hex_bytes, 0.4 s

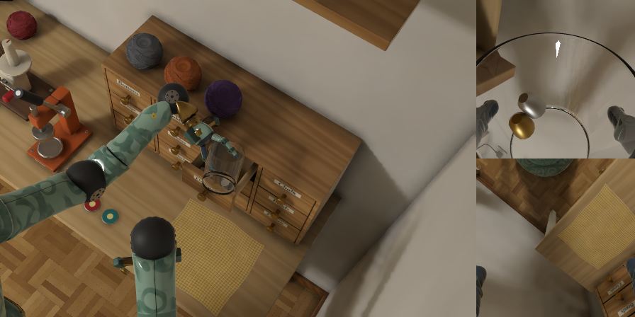R -56 940 279, 0 100 0, -19 0 98, 83, tips 0 -50 96, 0 49 97. L 62 1020 549, 66 33 -68, 47 -88 3, 68, tips 0 39 97, 0 -41 97. Camera 1361, 8 87 48, 100 -9 0

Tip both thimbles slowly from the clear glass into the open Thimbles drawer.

8008008008008008000008008008008008008008198007EC7A579A75A5A2800800800800800800
